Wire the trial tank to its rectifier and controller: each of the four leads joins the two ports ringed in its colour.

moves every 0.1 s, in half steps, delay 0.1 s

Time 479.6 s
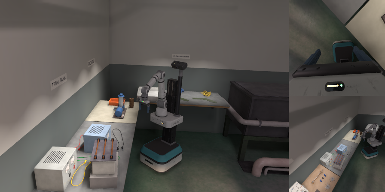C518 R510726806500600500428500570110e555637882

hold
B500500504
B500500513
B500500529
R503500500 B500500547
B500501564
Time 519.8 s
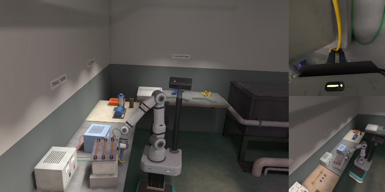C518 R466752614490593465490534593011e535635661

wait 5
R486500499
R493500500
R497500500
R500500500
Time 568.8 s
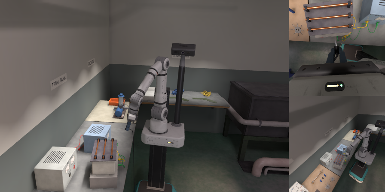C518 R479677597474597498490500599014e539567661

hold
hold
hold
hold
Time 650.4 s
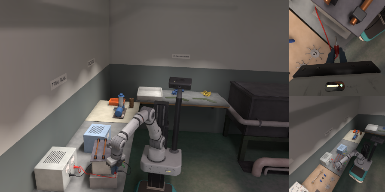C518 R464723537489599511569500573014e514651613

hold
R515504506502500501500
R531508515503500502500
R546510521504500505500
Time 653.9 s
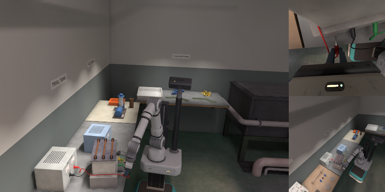C518 R480750562479598499495500600014e526640632

R486510492500488500500
R485502497
R488500499
R493500500
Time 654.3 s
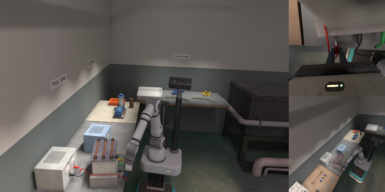C518 R478752561479598498490500599014e524641631

R494498498
hold
hold
R490498497
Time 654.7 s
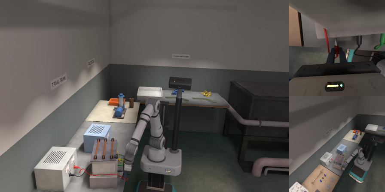C518 R477752561480598498490500599014e524641631

R480498497
R475498497
R475498497
R475498497
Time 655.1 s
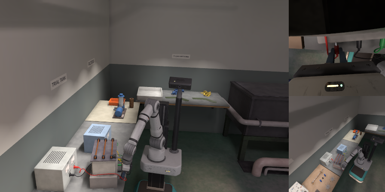C518 R474752561480598498490500599014e522642630

R472498497
R470498498
R471500496499500502500
R477500498
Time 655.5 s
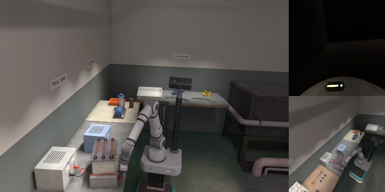C518 R471752561481598498490500599014e520642629

hold
hold
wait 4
R475498497
hold
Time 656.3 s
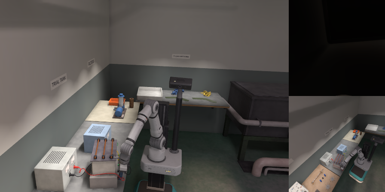C518 R471752561482598498489500599014e520642628

hold
R475498497
hold
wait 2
R484498498
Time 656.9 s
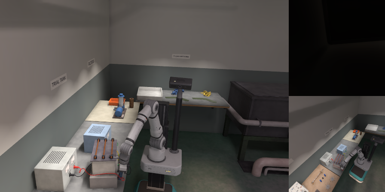C518 R471752561482598499490500599014e520643628

R491498499
R496498499
R500498500
R503498500
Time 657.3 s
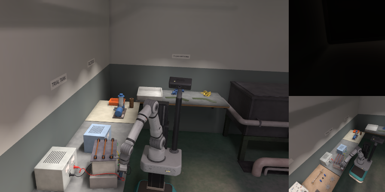C518 R471752561481598498490500599014e520642629

hold
hold
R503498500500500500510
hold
hold
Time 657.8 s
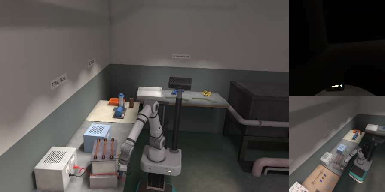C518 R471752560480598498490500599022e521642629

hold
hold
hold
R502480501
R504460501
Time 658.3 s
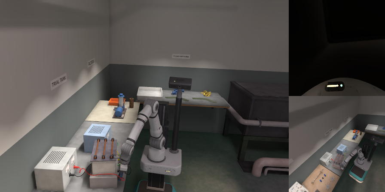C518 R471752561480598498490500599024e521642630

R510440503
R518432503500500500509
R530420502
R544412500500500500533
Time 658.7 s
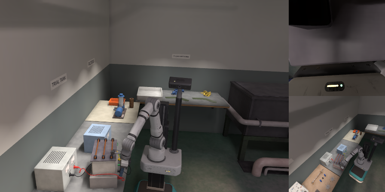C518 R474737561480598498490500599030e526639636

R560408496
R567408489500500500540
R572412486500500500537
R573416484500500500540
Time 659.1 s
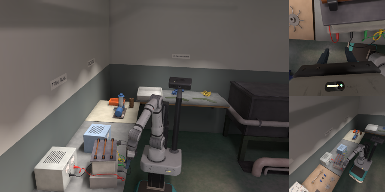C518 R485721560479598498490500599061e533636644

R565426485500500500537
R554438487501500498535
R539458491501500498500
R525472493
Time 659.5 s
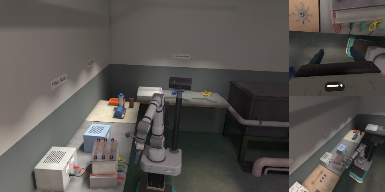C518 R498707557479598498489500599097e535636647

R511486498
hold
hold
R500500500
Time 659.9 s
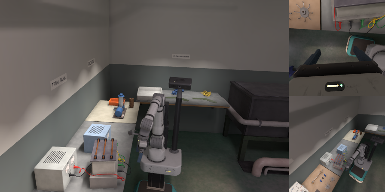C518 R500704556479598498490500599110e536636647

hold
hold
hold
hold
